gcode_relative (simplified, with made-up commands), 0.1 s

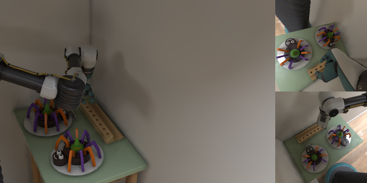R 326 -486 227, -18 -47 -86, 28 81 -51, 20, tips 15 22 124, 15 72 125, 7 43 74, -10 40 66, -22 39 59. Base. Camera -977 -865 1156, 84 10 -54, 16 -98 7

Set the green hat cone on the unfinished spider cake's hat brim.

M2
